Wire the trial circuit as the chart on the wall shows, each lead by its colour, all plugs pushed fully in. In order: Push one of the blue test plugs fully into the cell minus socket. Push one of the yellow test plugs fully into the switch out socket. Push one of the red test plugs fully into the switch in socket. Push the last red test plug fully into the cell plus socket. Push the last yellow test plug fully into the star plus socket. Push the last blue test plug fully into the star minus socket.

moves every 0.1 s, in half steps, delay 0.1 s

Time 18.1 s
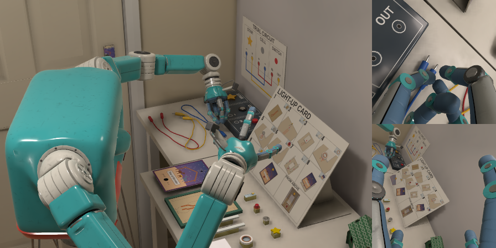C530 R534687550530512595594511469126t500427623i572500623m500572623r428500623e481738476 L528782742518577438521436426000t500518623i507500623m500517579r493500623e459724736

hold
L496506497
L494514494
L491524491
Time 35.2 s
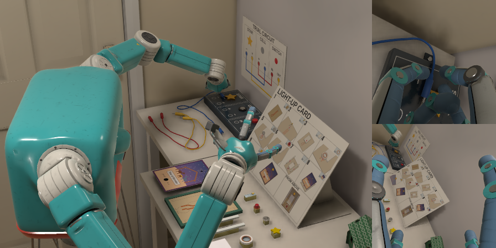C530 R534687550530512595594511469126t500427623i572500623m500572623r428500623e480738476 L528777799505568573496427568000t500518623i516500623m500517579r483500623e465710737

hold
hold
hold
L500498500500500500500
hold
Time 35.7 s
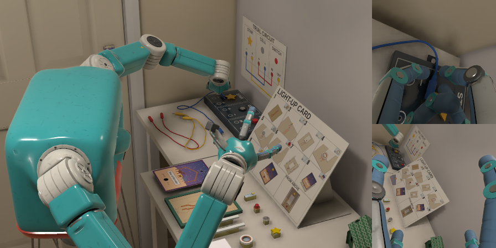C530 R534687550530512595594511469126t500427623i572500623m500572623r428500623e480738476 L528778800501568573501427568000t500518623i516500623m500517579r483500623e467711735

L499496498
hold
hold
L504504507500498500500
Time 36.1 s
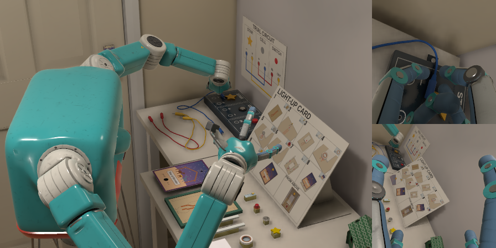C530 R534687550530512595594511469126t500427623i572500623m500572623r428500623e480738476 L528778799501568573501427568000t500518623i516500623m500517579r483500623e467711736

L509510513
L515516515498496501500
L513518516497496499500
L507518510497498499500
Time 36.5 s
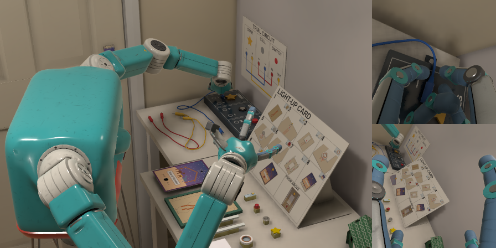C530 R534687550530512595594511469126t500427623i572500623m500572623r428500623e480738476 L530781802499569572499428569000t500518623i516500623m500517579r483500623e473717730

L502514504
L498510501
L497508499
L498504501
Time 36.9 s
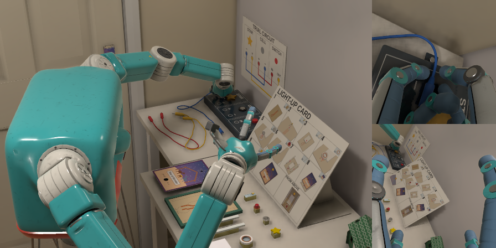C530 R534687550530512595594511469126t500427623i572500623m500572623r428500623e480738476 L531784803499570572499428570000t500518623i516500623m500517579r483500623e475719728

hold
hold
Li501500500
Lr508500500
Li490500499r509500499
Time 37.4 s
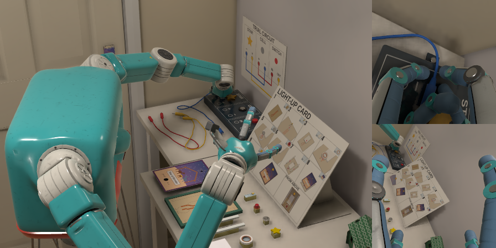C530 R534687550530512595594511469126t500427623i572500623m500572623r428500623e480738476 L531785803499569572499428569000t500518623i517500623m500517579r484500623e476720728

Li492500500r508500500
Li493500500r509500499
Lr510500498
Lr510500497
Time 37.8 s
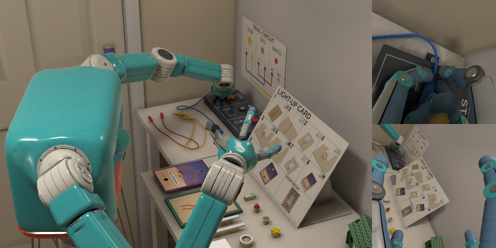C530 R534687550530512595594511469126t500427623i572500623m500572623r428500623e480738476 L531785803499569572499428569000t500518623i510500624m500517579r492500624e476720728

Lr507500497
Li498499499r505499497
Li498499500r505499498
Li498499500r505499498
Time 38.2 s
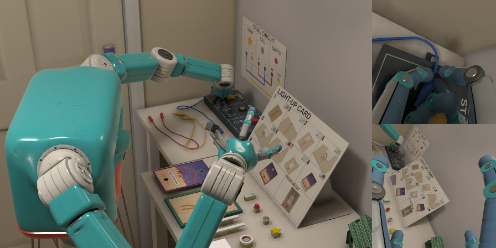C530 R534687550530512595594511469126t500427623i572500623m500572623r428500623e480738476 L531785803499569572499428569000t500518623i511500624m500517579r495500624e476720728

Li499499500r505499498
Li499499500r505499497
Li499499500r505499497
Li500499500r505499497
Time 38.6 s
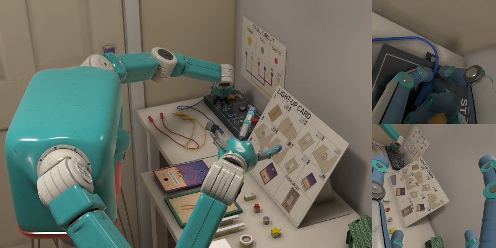C530 R534687550530512595594511469126t500427623i572500623m500572623r428500623e480738476 L531785803499569572499428569000t500518623i511500624m500517579r495500624e476720728

L496494500i500499500r504498498
L493486499i500499500r504498498
L493474499i498498499r504498498
L493466499i496498499r504498499
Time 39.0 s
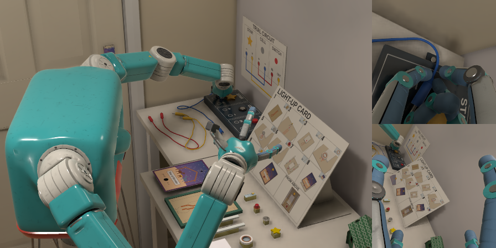C530 R534687550530512595594511469126t500427623i572500623m500572623r428500623e480738476 L531783803499569572499428569000t500518623i513500625m500517579r496500623e473717730

L493470499i495498499r504498499
L495478498i495498500r504498499
Li495500499r508500496
L498494501
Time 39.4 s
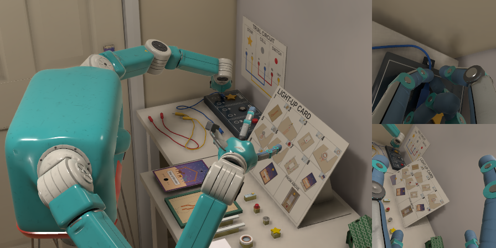C530 R534687550530512595594511469126t500427623i572500623m500572623r428500623e480738476 L530778802499569572499428569000t500518623i510500625m500517579r498500623e471713733

Lr506500497
hold
hold
hold
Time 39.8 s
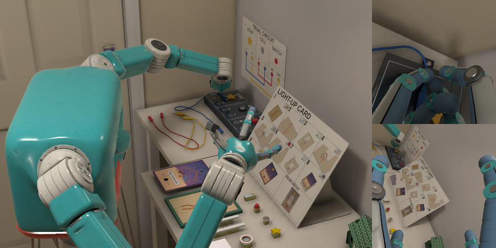C530 R534687550530512595594511469126t500427623i572500623m500572623r428500623e480738476 L530778803499569572499428569000t500518623i510500626m500517579r500500622e471714733

Li508500500r492500501
hold
Li508500500r492500501
Li503500499r492500501
Li500500498r492500500
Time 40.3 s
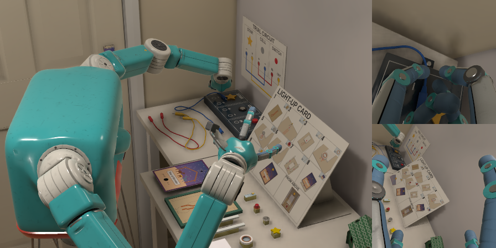C530 R534687550530512595594511469126t500427623i572500623m500572623r428500623e480738476 L530778803499569572499428569000t500518623i517500625m500517579r492500623e471714733

Lr492500500
Li500500499r494500500
hold
hold
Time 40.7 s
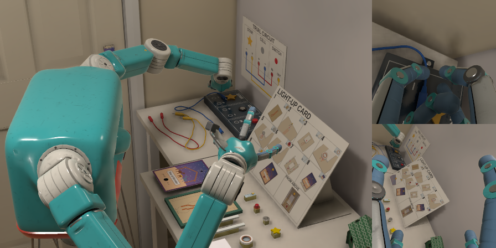C530 R534687550530512595594511469126t500427623i572500623m500572623r428500623e480738476 L530778803499569572499428569000t500518623i516500623m500517579r485500623e471714733

L501500490r499500500
L506502481
L510506472e506498499
L512510468e507500496
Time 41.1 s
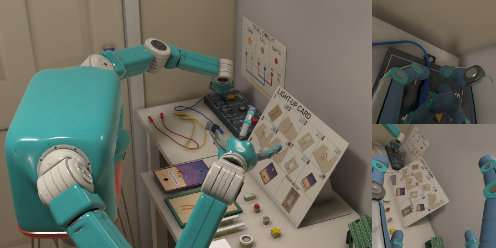C530 R534687550530512595594511469126t500427623i572500623m500572623r428500623e481738476 L531779799499569572499428569000t500518623i517500623m500517579r484500623e471713733

L508514477e506504494
L501514490
L497512499
L496510500
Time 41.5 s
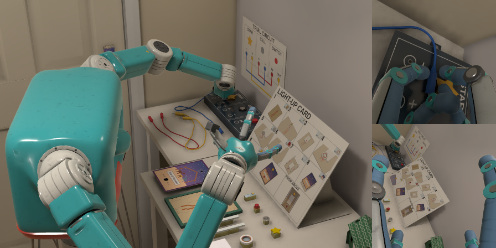C530 R534687550530512595594511469126t500427623i572500623m500572623r428500623e481738475 L532782796499569572499428569000t500518623i517500623m500517579r484500623e472715732

L493506499500502500500
L487502498500506500500
L482502501500510500500
L478504501500514500500
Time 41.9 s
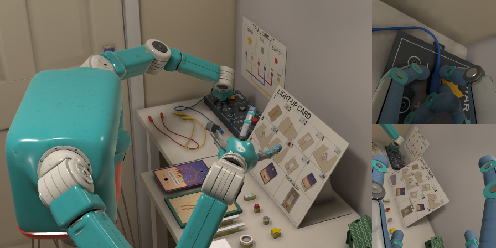C530 R534687550530512595594511469126t500427623i572500623m500572623r428500623e481738475 L530784796502569572502428569000t500518623i517500623m500517579r483500623e469714734

L479502503500514500500
L481498503500512500500
L490498503500508500500
L496502502500504500500
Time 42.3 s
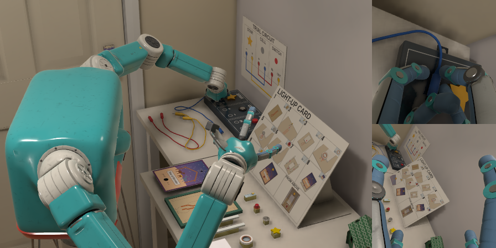C530 R534687550530512595594511469126t500427623i572500623m500572623r428500623e481738476 L527784796508569572508428569000t500518623i517500623m500517579r483500623e464711737

hold
L500500500
L499500498
hold
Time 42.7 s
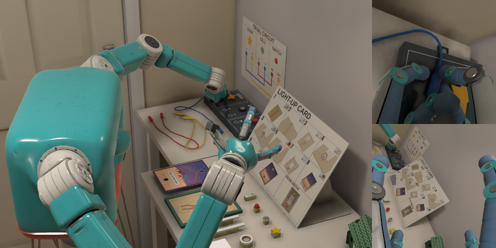C530 R534687550530512595594511469126t500427623i572500623m500572623r428500623e481738476 L527785796509569572508428569000t500518623i517500623m500517579r484500623e464711737

Lr500500501
hold
Lr499500501
L500498500
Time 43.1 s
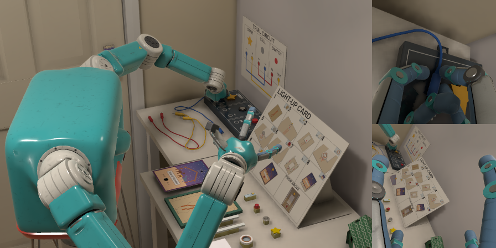C530 R534687550530512595594511469126t500427623i572500623m500572623r428500623e481738476 L527785796509569572508428569000t500518623i517500623m500517579r484500623e464711737

L500496500r498500501
L502496499498490501500r498500500
L504496498498476501500r497500500
L507496496498470501500r499500500
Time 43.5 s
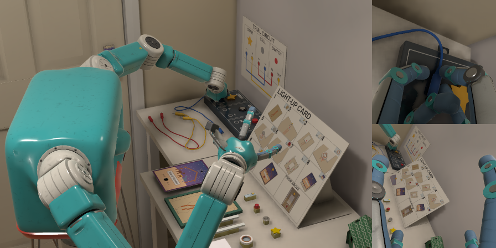C530 R534687550530512595594511469126t500427623i572500623m500572623r428500623e481738475 L528785796503570571503428570000t500518623i517500623m500517579r482500624e466713735

L505496497497470499500r501500500
L504496498497482499500
L500498500500494500500
hold
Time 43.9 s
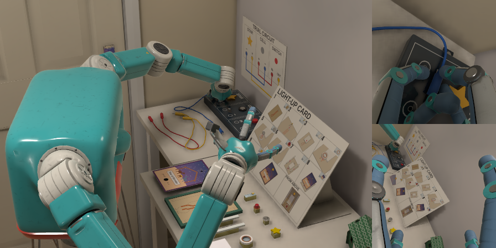C530 R534687550530512595594511469126t500427623i572500623m500572623r428500623e481738475 L528785796493571570493429570000t500518623i517500623m500517579r483500624e472716732

hold
hold
Li492500500r509500500
Li488500497r512500497
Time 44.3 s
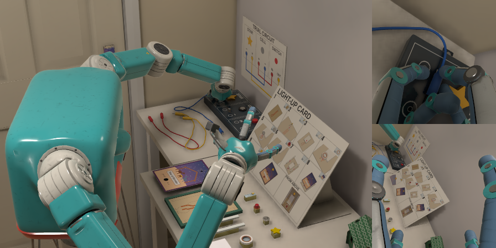C530 R534687550530512595594511469126t500427623i572500623m500572623r428500623e481738475 L528785796493571571493429570000t500518623i515500624m500517579r484500624e472716731

Li488500496r513500496
Li487500494r515500493
Li485500492r516500491
hold
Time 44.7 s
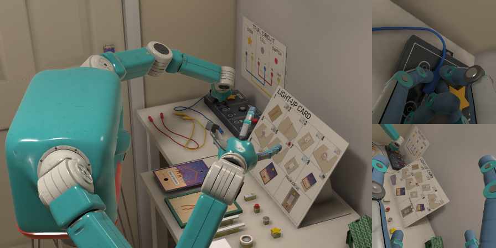C530 R534687550530512595594511469126t500427623i572500623m500572623r428500623e481738475 L528785796493571571493429570000t500518623i510500623m500517579r491500623e472716732

hold
hold
hold
L497484499
L497470499
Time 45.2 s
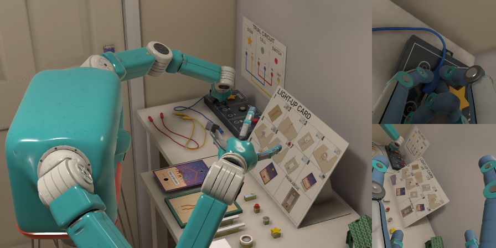C530 R534687550530512595594511469126t500427623i572500623m500572623r428500623e481738476 L528784796493571570493429570000t500518623i510500623m500517579r491500623e472715732

L498462501
L498466501
L500478500
hold
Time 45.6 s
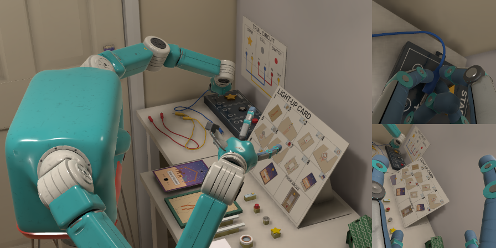C530 R534687550530512595594511469126t500427623i572500623m500572623r428500623e481738476 L528777796493571571493429570000t500518623i510500623m500517579r491500623e470711734

hold
L497498499
hold
hold
L497496490
